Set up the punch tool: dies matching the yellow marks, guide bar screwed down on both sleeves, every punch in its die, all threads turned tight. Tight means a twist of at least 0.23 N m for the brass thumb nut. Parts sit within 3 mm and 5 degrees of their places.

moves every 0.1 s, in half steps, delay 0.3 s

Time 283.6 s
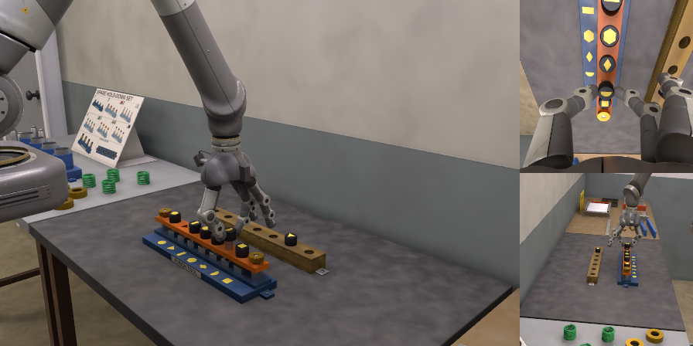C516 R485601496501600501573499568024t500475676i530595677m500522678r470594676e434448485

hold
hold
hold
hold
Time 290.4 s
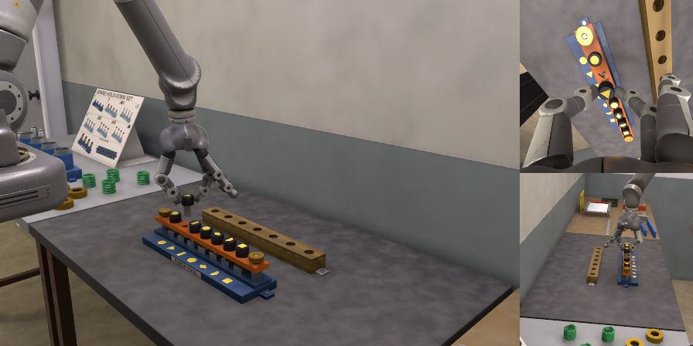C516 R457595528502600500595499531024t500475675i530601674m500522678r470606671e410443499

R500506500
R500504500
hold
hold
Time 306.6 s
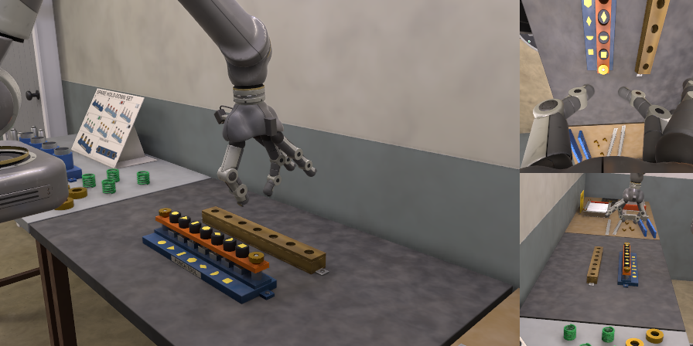C516 R500574480506600504576493565042t500466676i530624657m500532678r470625656e424438469

hold
hold
hold
hold
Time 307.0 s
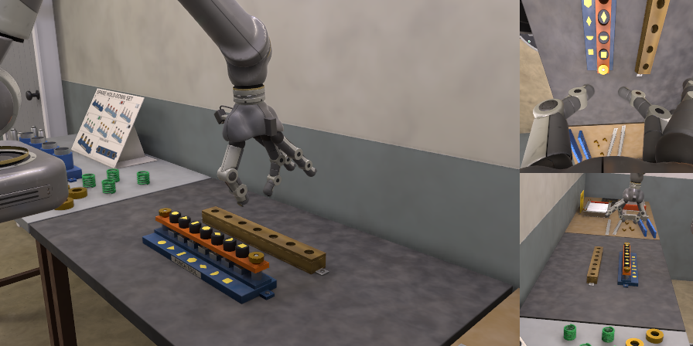C516 R500574480506600504576493565042t500466676i530624657m500532678r470625656e424438469

done
